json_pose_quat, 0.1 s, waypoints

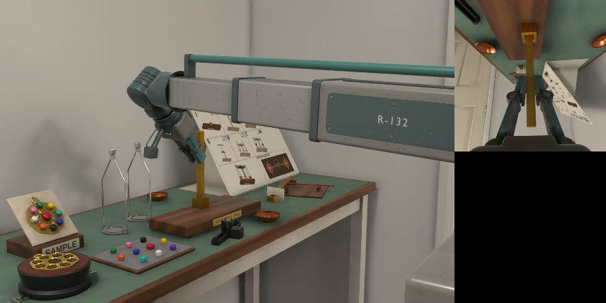R 810 -253 161, -2 -67 -74, 100 -2 0, 13. Base. Camera -23 765 385, 58 -80 -16, -81 -59 0
{"arm": {"position": [0.810, -0.253, 0.161], "rotation": [0.251, 0.667, 0.652, -0.258], "gripper": 0.013}, "base": [0.000, 0.000, 0.000]}

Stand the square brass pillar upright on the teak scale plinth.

{"arm": {"position": [0.811, -0.255, 0.151], "rotation": [0.248, 0.670, 0.652, -0.256], "gripper": 0.000}}
